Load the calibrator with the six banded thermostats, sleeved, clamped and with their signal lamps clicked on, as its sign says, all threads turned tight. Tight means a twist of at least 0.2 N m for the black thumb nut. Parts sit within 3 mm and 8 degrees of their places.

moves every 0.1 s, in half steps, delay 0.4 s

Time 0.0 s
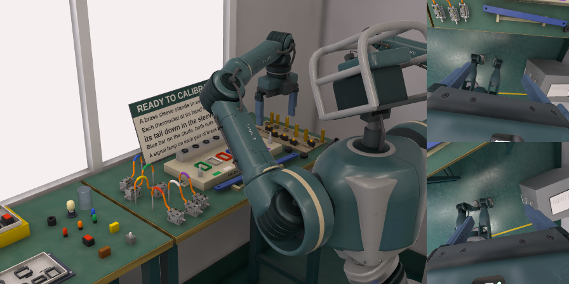C525 R612648625500600501581500559110e680610595 L546645599500600501581500559110e507603536

hold
R500496500 L500496500
R500486500e500486500 L500486500e500486500
R500474500e500472500 L500474500e500472500
R500462500e500462500 L500462500e500462500
R500452500e499456498 L500454500e502458499
R500448500e499454498 L500450500e503456501
R500456500e500458500 L500454500e500458500
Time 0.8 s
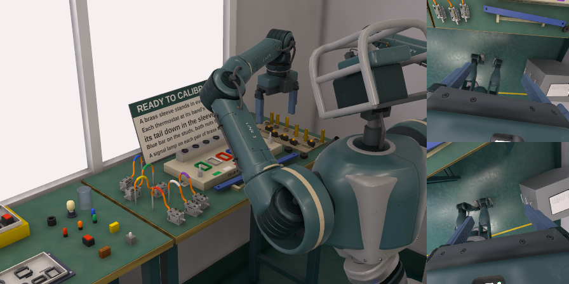C525 R612645625500600501581500559110e680607595 L546642599500600501581500559110e507600536

R500458500e500458500 L500458500e500458500
R500458500e500458500 L500458500e500458500
R500460500e500460500 L500460500e500458500
R500460500e500460500 L500460500e500458500
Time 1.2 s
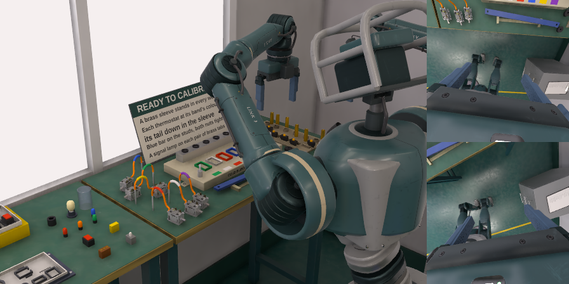C525 R612636625500600501581500559110e679600595 L546632599500600501581500559110e507593536

R500462500e500460500 L500460500e500460500
R500460500e500460500 L500460500e500460500
R500460500e500460500 L500460500e500460500
R500460500e500460500 L500460500e500460500
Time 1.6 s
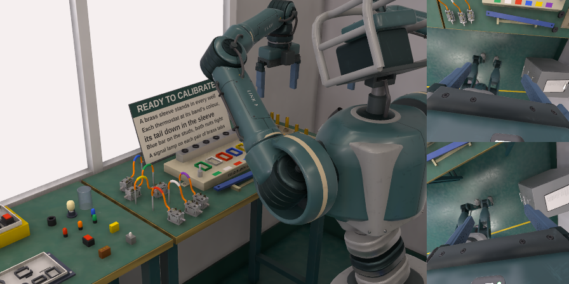C525 R612625625500600501581500559110e679588595 L546622599500600501581500559110e507581536

R500462500e500462500 L500462500e500462500
R500466500e501464502 L500468500e498464501
R500476500e504468503 L500476500e496466502
R500490500 L500488500
